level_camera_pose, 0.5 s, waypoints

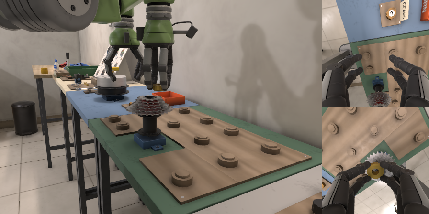R -4 96 597, 1 100 0, -18 0 -98, 20, tips 19 -18 146, 18 18 146, -18 18 146, -18 -18 146. L -115 103 789, 0 100 0, 95 0 30, 62, tips 18 39 146, 18 -39 147, -18 -39 147, -18 39 147. Base. Camera 245, 0 25 97, 100 -1 0
R499524399501600500482500402020t500500500i500500500m500500500r500500500 L471526447500600500595500530062t500500500i500500500m500500500r500500500 B500500500

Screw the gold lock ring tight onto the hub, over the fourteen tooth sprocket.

R493526397500600500485500401006t499510496i500486495m500486495r500513495 L471526447501600500595499530063i500499500m500499500r500501500
